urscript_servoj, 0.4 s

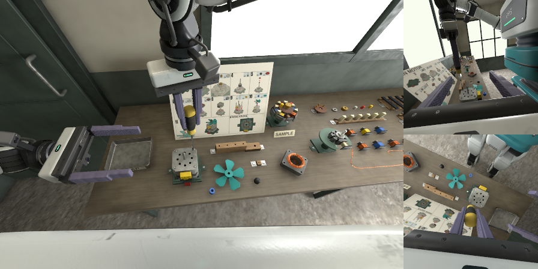R joints 125 4 -113 91 -54 73 54, 405 26 1057, 0 -1 -100, -34 94 -1, 28. L joints 65 88 -99 115 0 57 -123, 329 174 1038, 8 -100 -5, -100 -8 0, 112. Torso joints 395. Base. Head -1 54. Camera 143 -1 1355, 59 -1 -81, -2 -100 0
servoj([2.1822, 0.0765, -1.9731, 1.5902, -0.9402, 1.2819, 0.9443]) # right
rq_move(198) # right
servoj([1.1420, 1.5319, -1.7208, 2.0056, 0.0073, 0.9995, -2.1531]) # left
rq_move(31) # left
set_torso([0.395])
set_base([0.000, 0.000, 0.0000])
set_head([-0.0171, 0.9416])

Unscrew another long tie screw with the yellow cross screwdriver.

servoj([2.0645, 0.1235, -1.8443, 1.6012, -1.0833, 1.3743, 0.0492]) # right
rq_move(255) # right
servoj([1.1418, 1.5308, -1.7208, 2.0040, 0.0077, 1.0006, -2.1534]) # left
set_base([0.000, 0.000, -0.0003])
